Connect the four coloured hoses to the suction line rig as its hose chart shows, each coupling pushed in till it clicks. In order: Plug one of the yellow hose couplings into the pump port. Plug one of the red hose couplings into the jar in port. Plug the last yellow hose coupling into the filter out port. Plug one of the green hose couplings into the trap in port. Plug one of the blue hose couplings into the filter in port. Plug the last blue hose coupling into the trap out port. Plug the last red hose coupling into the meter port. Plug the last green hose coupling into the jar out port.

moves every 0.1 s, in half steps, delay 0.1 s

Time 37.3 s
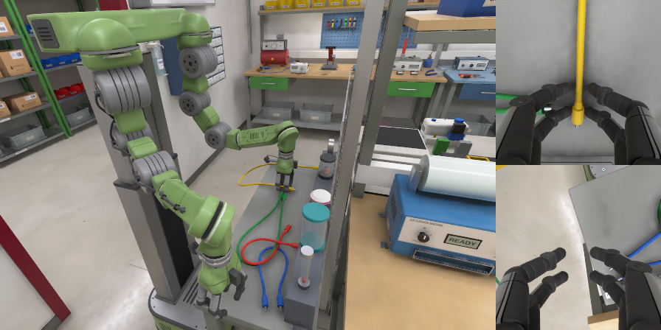C531 R481642340500600500561500579031t518477646i518523646m482523646r482477647e435590400 L535664476500600500538500593023t518520647i518481646m482481646r482519646e466614508

hold
Lt500501500i500498500r500502500
Lt500497500i500502500m500502500r500498500
Lt500495500i500504500m500504500r500496500
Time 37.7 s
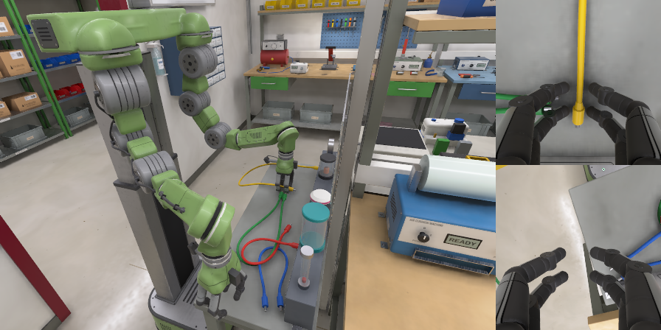C531 R481642340500600500561500579031t518477646i518523646m482523646r482477647e435590400 L535664476500600500538500593024t518520647i518480646m482480646r482520646e466614508

Lm500505500
Lt500495500i500504500m500505500r500496500
Lt500495500i500504500m500505500r500496500
Lt500495500i500504500m500502500r500495500
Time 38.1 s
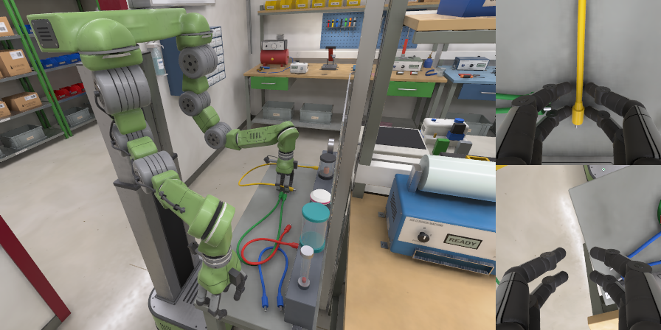C531 R481642340500600500561500579031t518477646i518523646m482523646r482477647e435590400 L535664477500600500538500593013t518514647i518485646m482485647r482516646e466614508

Lt500495500i500504500m500499500r500501500
Lt500495500i500505500r500501500
Lt500495500i500505500
Lt500495500i500505500
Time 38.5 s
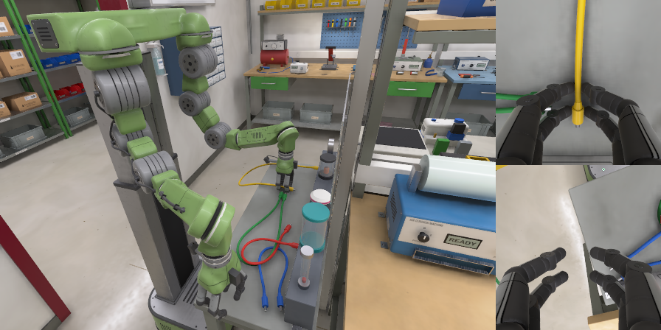C531 R481642340500600500561500579031t518477646i518523646m482523646r482477647e435590400 L535664477500600500538500593005t518510647i518488647m482484647r482516647e466614508

Lt500493500i500506500
Lt500496498i500504498m500502499r500498499
Lt500481490i500526486m500524489r500476489
Lt500467478i500544468m500543473r500457473
